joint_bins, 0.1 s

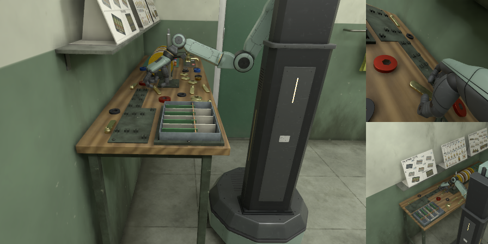R joints -82 18 93 19 -77 -28, 77 603 18, -2 3 -100, -38 93 3, 23, tips 22 27 129, 22 85 131, 8 52 90, -14 49 79. Torso joints 672. Base. Camera -1164 485 407, 90 -2 -43, -1 -100 2

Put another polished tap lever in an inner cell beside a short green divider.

128 128 129 127 129 130 52 128 128 128 128 128 128 128 128 128 128 128 128 128 128 128 128
